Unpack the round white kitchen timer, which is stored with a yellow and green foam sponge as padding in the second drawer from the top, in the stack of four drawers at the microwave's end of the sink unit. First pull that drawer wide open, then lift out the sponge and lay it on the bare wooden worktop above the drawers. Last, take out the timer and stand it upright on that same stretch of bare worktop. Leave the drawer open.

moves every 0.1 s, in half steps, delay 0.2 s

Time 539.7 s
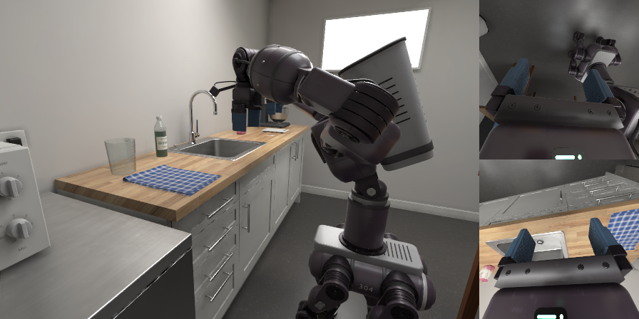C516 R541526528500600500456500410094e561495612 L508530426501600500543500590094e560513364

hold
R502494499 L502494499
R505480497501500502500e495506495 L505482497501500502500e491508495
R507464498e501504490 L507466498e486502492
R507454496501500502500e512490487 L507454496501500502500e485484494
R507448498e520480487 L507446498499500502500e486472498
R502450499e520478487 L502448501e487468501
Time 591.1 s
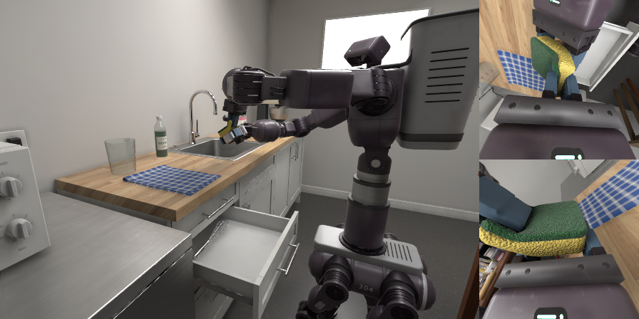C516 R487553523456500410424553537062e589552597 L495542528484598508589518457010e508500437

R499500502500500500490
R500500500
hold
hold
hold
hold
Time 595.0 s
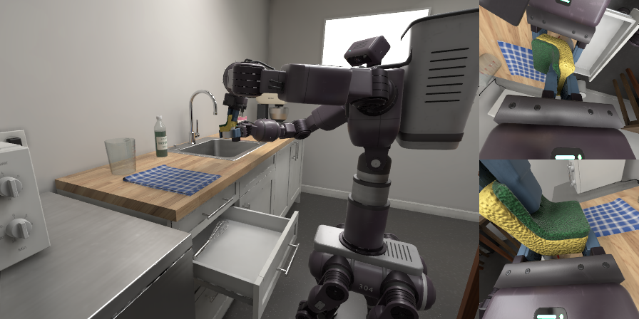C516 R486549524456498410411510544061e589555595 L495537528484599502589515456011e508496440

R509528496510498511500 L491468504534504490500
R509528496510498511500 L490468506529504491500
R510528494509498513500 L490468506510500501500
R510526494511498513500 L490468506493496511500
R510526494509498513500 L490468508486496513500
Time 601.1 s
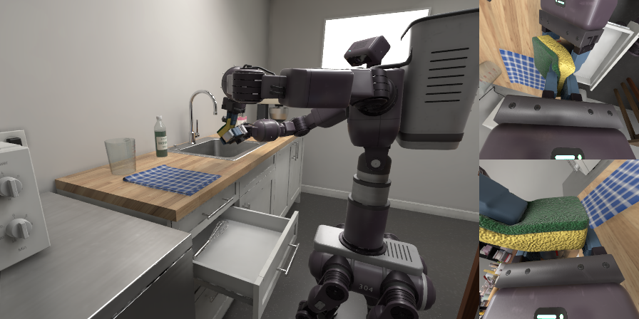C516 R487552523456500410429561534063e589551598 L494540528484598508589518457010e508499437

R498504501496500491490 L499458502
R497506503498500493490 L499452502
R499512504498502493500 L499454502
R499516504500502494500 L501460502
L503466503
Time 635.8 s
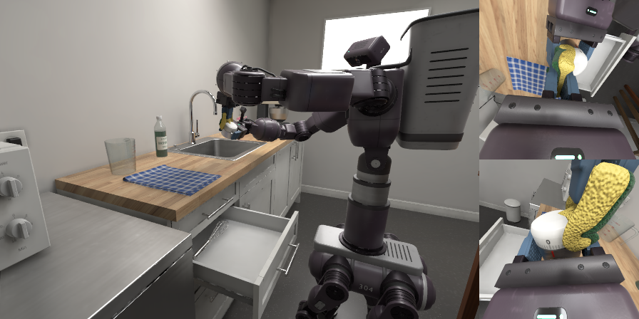C516 R486547524455500411422451539061e590557593 L489533530491598520589517457011e508500436

Le500502500
L497504503e499504502
R504494493503498505500 L495502505e500502506
L492500508502500501500e500500506
L489496511e499500510
R504498493503498505500 L484496514504500501500e499502512
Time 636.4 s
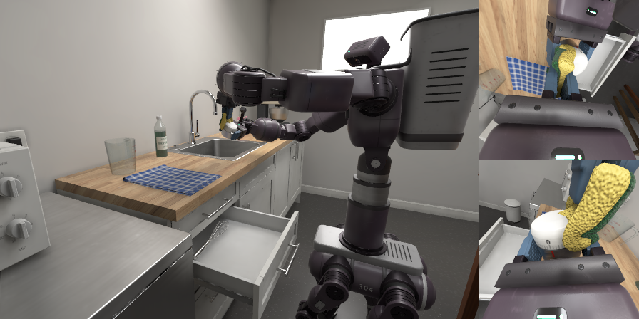C516 R486546524455500411422451539061e590557593 L489533530491598520589517457011e508500436

L481492518504500501500e498498514
R507500489504496507500 L483488516e498498514
L483488516506498502500e499498512
R510502486504496507500 L479486517e501496513
R510504484506496508500 L478484519e500496515
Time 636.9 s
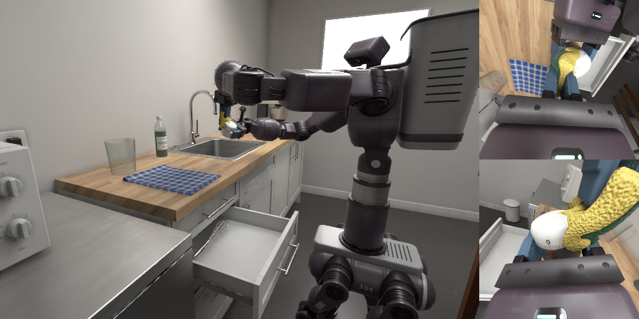C516 R486546525455500411422451539061e590557593 L487532533493598520589515456011e507500439

L480484520507500504500e501496513
R513508481506496508500 L481486518e500496508
L482484514e500496506
R514510477 L485486510e499498502
Le500496500
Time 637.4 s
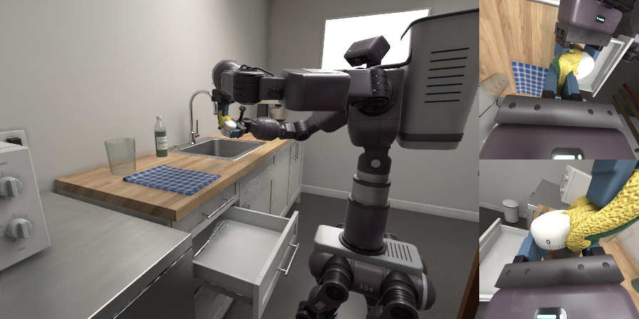C516 R485545526454499411423451540061e590556593 L484531536495598520588514455011e507499442

Le500496500
Le500496500
Le500496500
Le500496500
Le500496500
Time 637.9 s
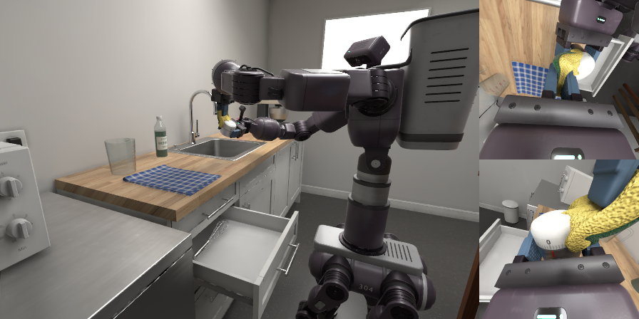C516 R485545526454498411423451541061e589557593 L484530536495598520588514455011e507499443

Le500496500
Le500496500
Le500498500
Le500498500
Le500496500
Le500496500
Le500496500
Le500496500
Le500496500
Le500496500
Le500496500
Le500498500
Le500498500
Le502496501
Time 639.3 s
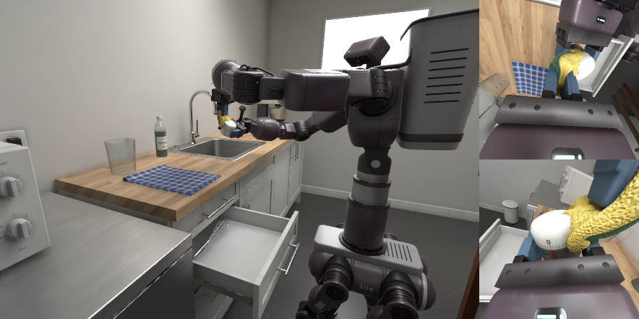C516 R485545526454499411423451541061e589557593 L484530536495598520588514455011e507499443

Le502496501
Le500496500
Le498498499
R514510479 Le500498500
Le500496500
Le500496500
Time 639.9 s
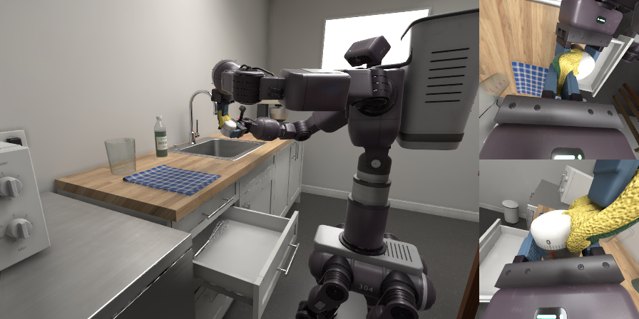C516 R485545526454499411423451541061e589557593 L484531536495598520588513455011e507500443

Le500498500
Le500496500
Le500496500
Le500496500
Le500496500
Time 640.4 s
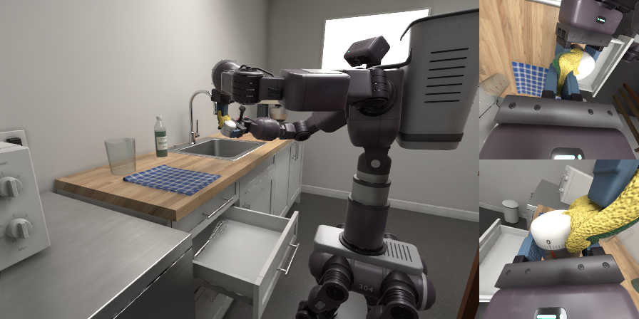C516 R485545526454499411423451541061e589557593 L484531536495598520588514455011e507499443

Le500496500
Le500496500
Le500496500
Le500498500
Le500498500
Le500496500
Le500496500
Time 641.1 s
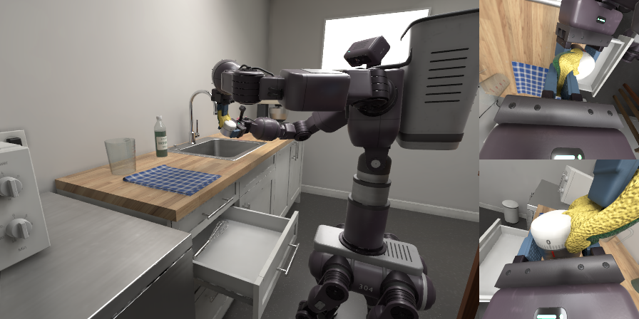C516 R485545526454499411423451541061e589557593 L484530536495598520588514455011e507500443

Le500496500
Le500496500
Le500496500
Le500498500
Le500498500
Le500496500
Le500496500
Le500496500
Le500496500
Le500496500
Le500498500
Le500498500
Le500496500
Le500496500
L492486506e502496494
R514508479505494503500 L498486499e501496488
R514508479504494499500 L506486493506496508500e501496482
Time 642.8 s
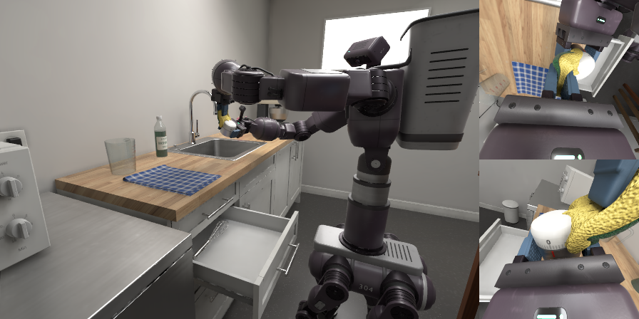C516 R485545526454499411423451541061e589557593 L484530536495598520588514455011e507499443

R513510481501496496500 L514488487504496507500e500496477
R510508486498498491500 L519486484503498505500e501492473
R507508489495498486500 L521482483501498502500e502490476
R504506493495498486500 L518482486501498502500e503490482
R502510494495498486500 L515484490e501492488
